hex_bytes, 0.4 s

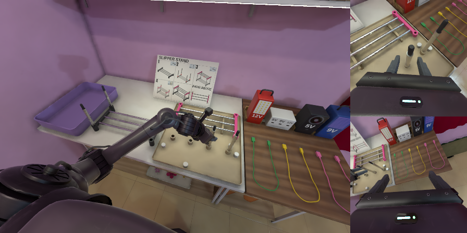R 468 319 86, 20 73 65, 89 15 -44, 110. L 167 537 408, 62 71 34, 48 0 -88, 47. Base. Head 26 45. Camera 663, 0 71 70, 100 0 0

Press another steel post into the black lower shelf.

8028038058008008000007F980197F801812807B1A800800800800800
